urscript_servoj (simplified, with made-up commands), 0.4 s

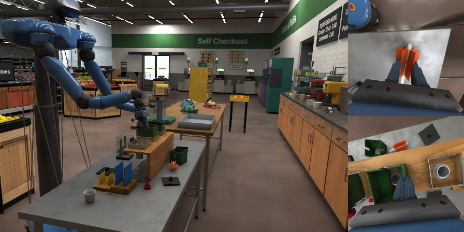R joints -19 31 75 -5 -87 -162, 654 -33 260, 32 2 -95, 1 -100 -2, 4. L joints 52 23 49 0 -73 -65, 366 585 43, -1 0 -100, 22 98 0, 30. Torso joints 773. Base. Camera 1231 -1535 634, -26 95 -18, 96 26 3
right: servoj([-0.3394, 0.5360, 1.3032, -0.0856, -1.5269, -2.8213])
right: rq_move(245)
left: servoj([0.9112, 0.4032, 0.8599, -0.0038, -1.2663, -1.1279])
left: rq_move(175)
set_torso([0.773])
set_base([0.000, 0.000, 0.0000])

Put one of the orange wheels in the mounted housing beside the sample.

right: servoj([-0.3392, 0.5345, 1.2970, -0.0847, -1.5207, -2.8208])
right: rq_move(207)
left: servoj([0.9111, 0.4029, 0.8607, -0.0039, -1.2669, -1.1277])
left: rq_move(255)
set_base([0.000, 0.000, -0.0002])
